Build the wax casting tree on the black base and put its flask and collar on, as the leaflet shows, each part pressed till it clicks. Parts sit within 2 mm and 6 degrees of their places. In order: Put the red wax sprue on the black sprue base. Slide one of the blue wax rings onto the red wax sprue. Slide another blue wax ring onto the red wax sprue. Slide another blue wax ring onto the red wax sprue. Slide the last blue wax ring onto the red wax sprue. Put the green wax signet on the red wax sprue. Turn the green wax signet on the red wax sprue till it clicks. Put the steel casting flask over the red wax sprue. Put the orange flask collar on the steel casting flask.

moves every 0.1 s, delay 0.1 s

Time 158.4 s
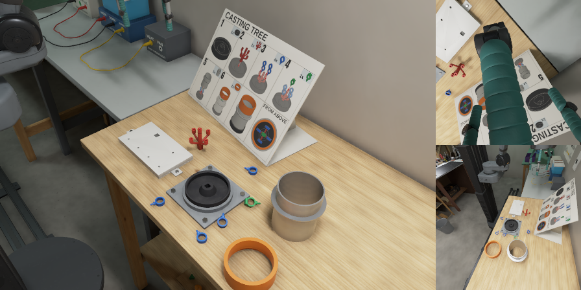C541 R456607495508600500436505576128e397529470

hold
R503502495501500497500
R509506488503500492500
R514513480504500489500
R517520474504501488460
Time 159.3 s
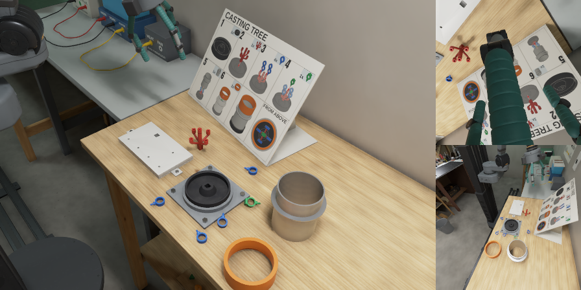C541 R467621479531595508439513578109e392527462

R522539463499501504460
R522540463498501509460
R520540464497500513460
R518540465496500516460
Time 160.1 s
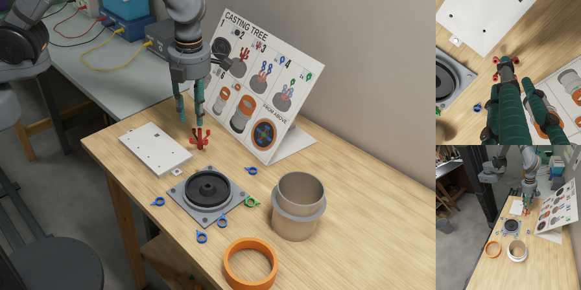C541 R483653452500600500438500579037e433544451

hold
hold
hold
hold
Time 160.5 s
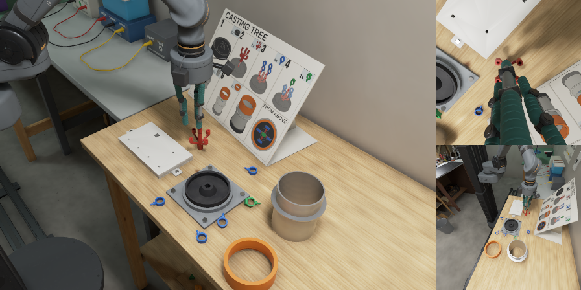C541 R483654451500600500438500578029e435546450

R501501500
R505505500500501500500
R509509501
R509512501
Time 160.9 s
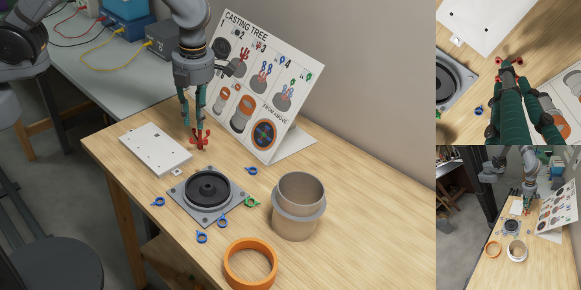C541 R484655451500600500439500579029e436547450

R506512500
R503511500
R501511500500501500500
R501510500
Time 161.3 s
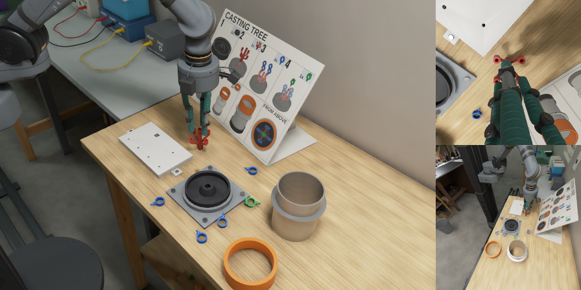C541 R487660451500600500439500579029e440551450

R501509500
R500505500
hold
hold
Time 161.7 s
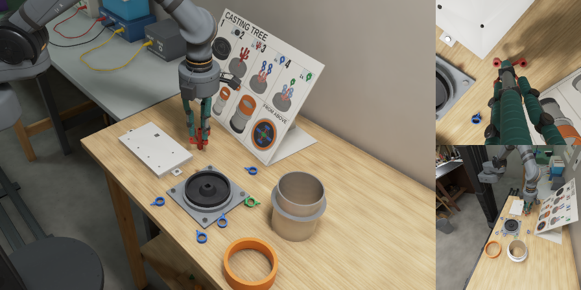C541 R487664451499600500439500580029e442553451

R500500500500500500471
hold
hold
hold
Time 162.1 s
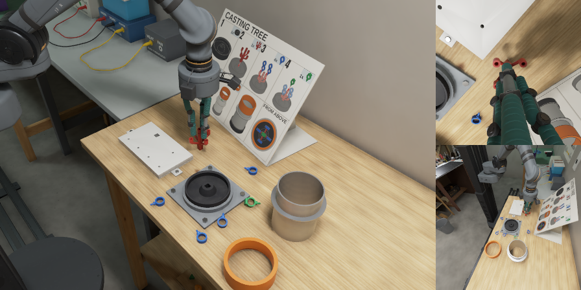C541 R487664451499600500439500580016e442553451

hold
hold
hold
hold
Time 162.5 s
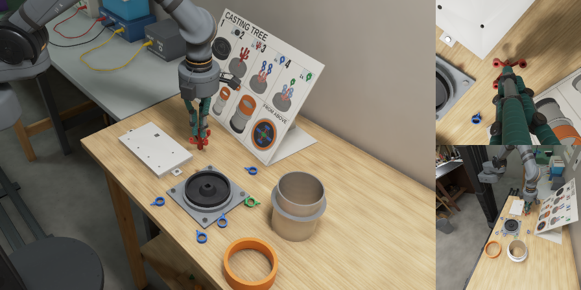C541 R487664451499600500439500580011e442553451

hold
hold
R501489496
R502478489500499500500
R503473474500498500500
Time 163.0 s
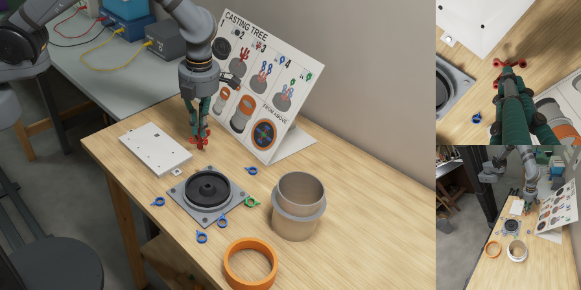C541 R487662451500600500439500580011e441552450

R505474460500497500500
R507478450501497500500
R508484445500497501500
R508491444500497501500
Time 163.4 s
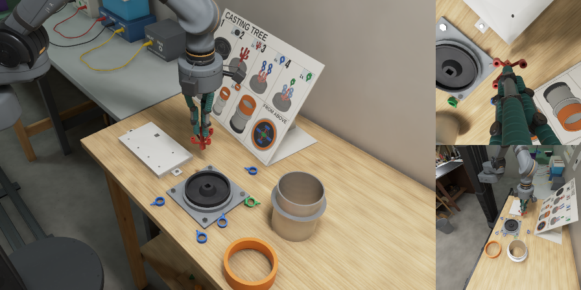C541 R489651435500600500436500577012e438548440

R508496446500497500500
R506502455500497500500
R504506468
R503505484499499499500
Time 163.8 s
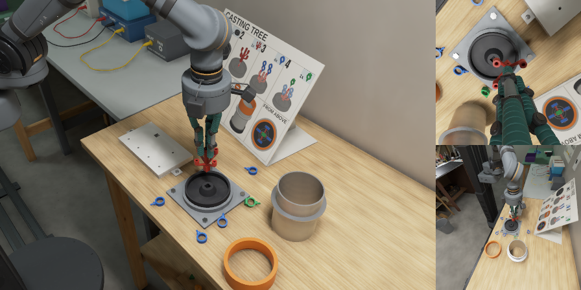C541 R492648412499600501433499574011e441552425

R502502495
R500501500
hold
hold
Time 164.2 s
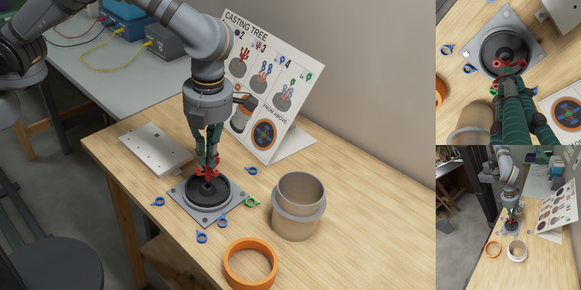C541 R493650408500600500432500573011e442553423

hold
R500506499499499501500
R499512499
R500512499
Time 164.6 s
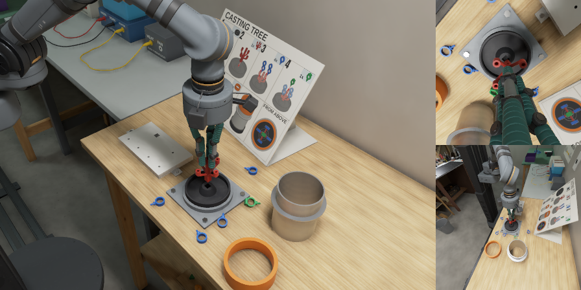C541 R493651408499600499432500573010e442553423

R500508499
R500506500
R500505500
R500507500
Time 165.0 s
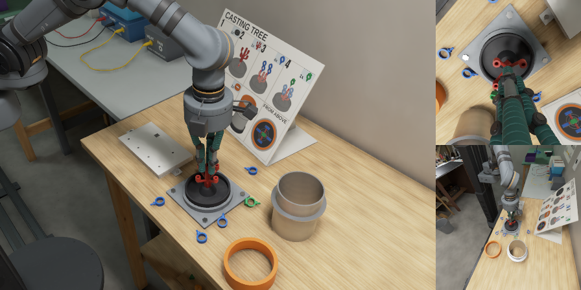C541 R493655408499600499432500573011e443555423

R500508500
R500505500
R500502500
hold
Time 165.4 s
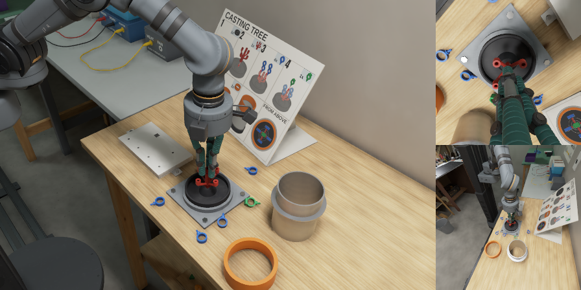C541 R493658408499600499432500573010e444556423

hold
R500504500500499500500
R500508500
R500511500
R500515500
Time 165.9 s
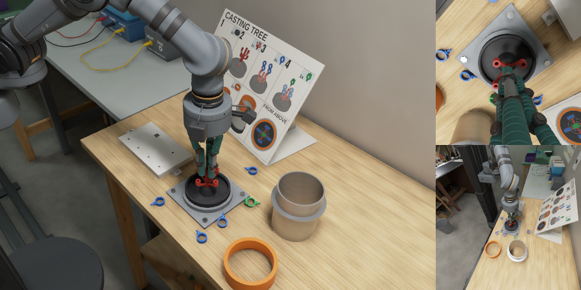C541 R493658408500600499431501572010e444557423

hold
R500513500
R500507500
R500501500
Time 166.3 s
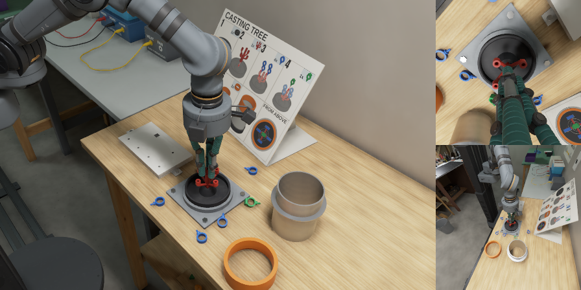C541 R493658408500600499431501572010e444557423

R500497500
R500495499
hold
R500498500
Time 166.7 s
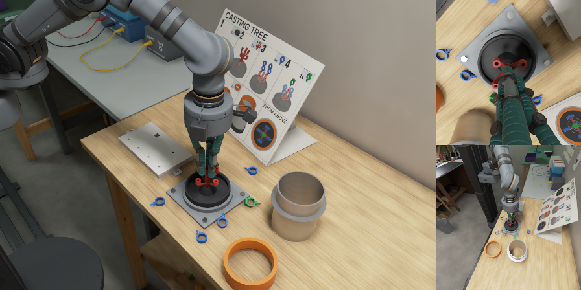C541 R493657408499600499431500572010e444556423

hold
hold
R500501500500500500518
R500503500
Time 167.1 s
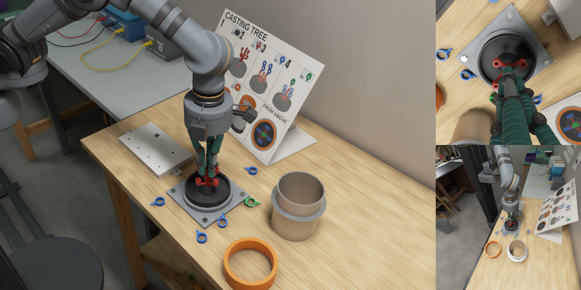C541 R493657408499600499431500572010e444556423

hold
hold
hold
hold
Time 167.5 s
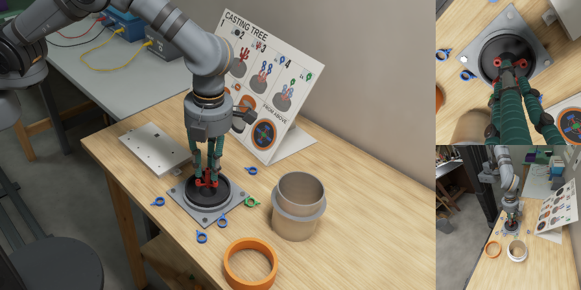C541 R493658408499600499431500572029e444557423

R500495500
R500488500
R500484500
R498484500500497500484
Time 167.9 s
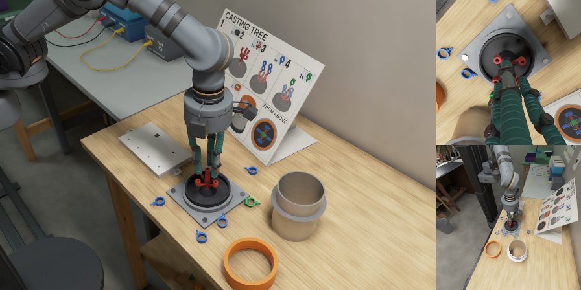C541 R493655408499600499431500572029e443555423

R489487497500484500500e489486495
R477493493501468500500
R466502489501455500500
R460511488501447500500
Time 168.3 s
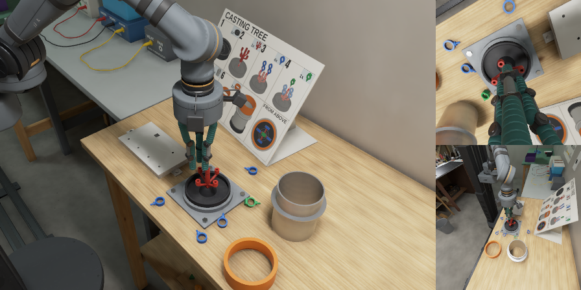C541 R486650405500600499411500546013e438549421

R459522489501445500500
R461530489501447501500
R471532492501461501500
R483530495501476501500
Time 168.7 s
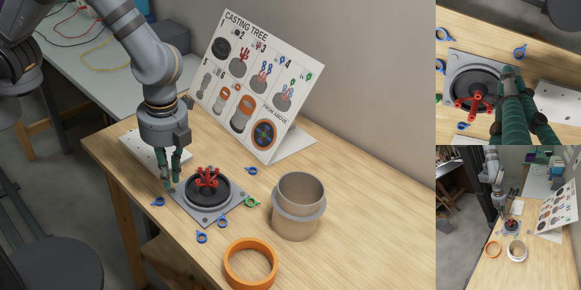C541 R471659401500600499403500477013e432544416

R493519499500489501500
R498507500500497500500
R500501500
hold
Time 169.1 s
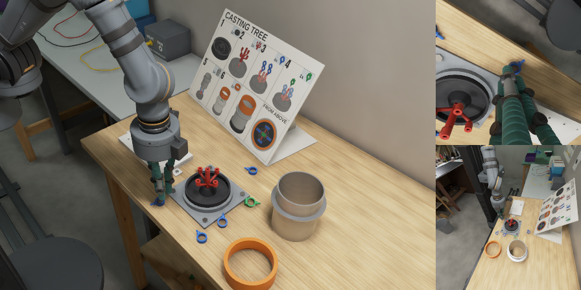C541 R467668400500600500411500455013e434547413

hold
hold
R500507499
R500513499
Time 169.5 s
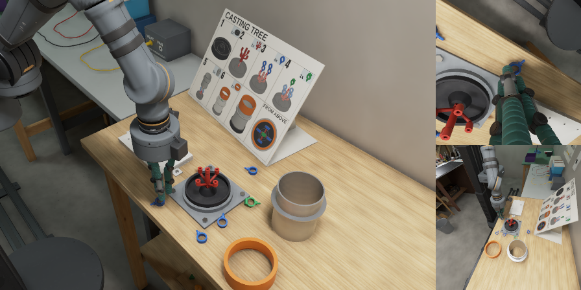C541 R467668400500600500410500456013e434547412

R501516499
R501516499
R500514500500500500500
R499511500
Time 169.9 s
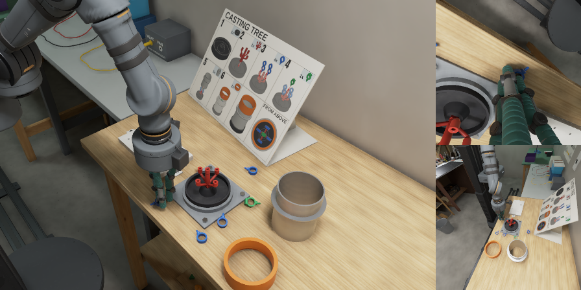C541 R467674399500600500410500456013e438551411

R500507500
R500504500
hold
hold
hold
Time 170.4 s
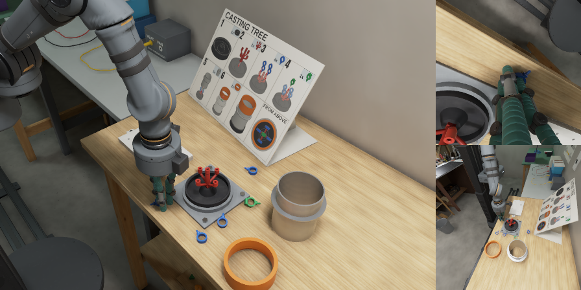C541 R467678399500600500410500456013e439553410

R500501500500500500487
hold
hold
hold
hold
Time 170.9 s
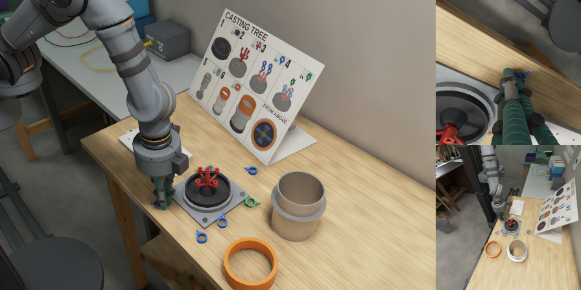C541 R467678399500600500410500456005e439553410

hold
hold
hold
hold
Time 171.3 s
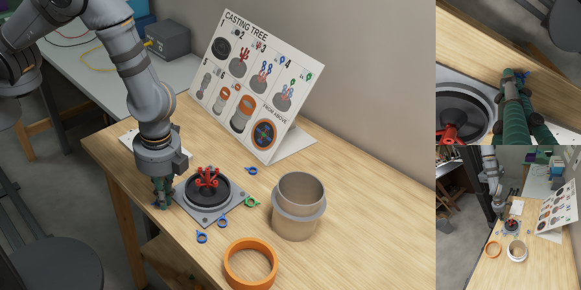C541 R467678399500600500410500456004e440553410

hold
R502492500504499499500
R504484501508498497500
R507480502513497494500
R509480502518496492500
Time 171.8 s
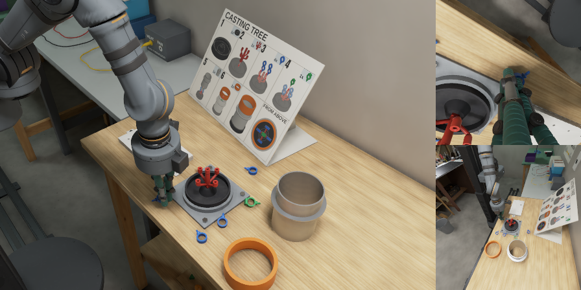C541 R468674400503600507411506454004e437551408

R511480503521494490500
R514479504522493487500
R515477504522493485500
R516477504522493483500
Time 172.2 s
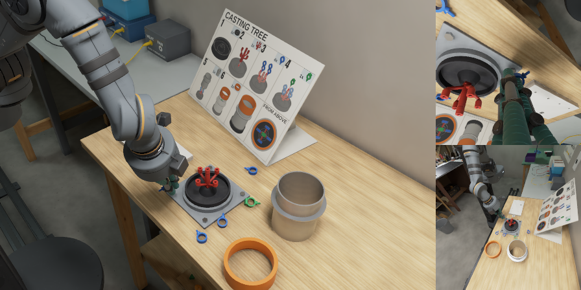C541 R473665401515592536419532452004e431550395

R516478504520493481500
R516478503519494479500
R517479503517496477500
R516480503515498476500
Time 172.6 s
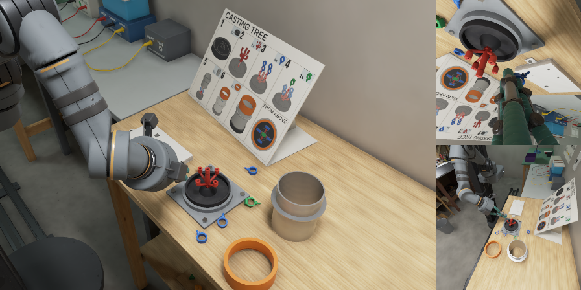C541 R479655403532571562437565458004e427555382

R516482502514500475500
R515483501513502475500
R515485501512504475500
R514488501511506476500
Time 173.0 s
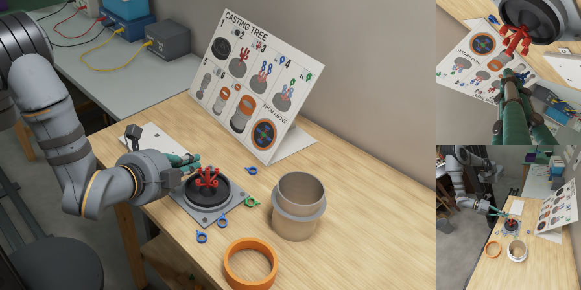C541 R486647404554542573466590473004e426564371

R514492501510508477500
R513495500510510478500
R510503500509509482500
R507510500507507487500
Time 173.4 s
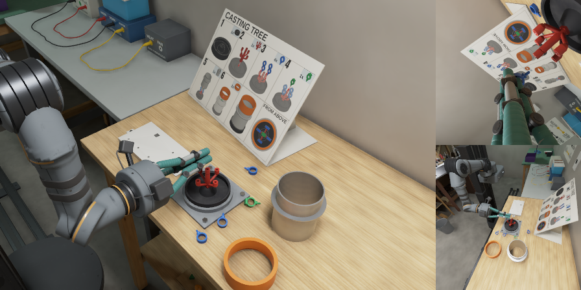C541 R492644404571510570496599490004e428578365

R504509501504504493500
R501504501
hold
hold
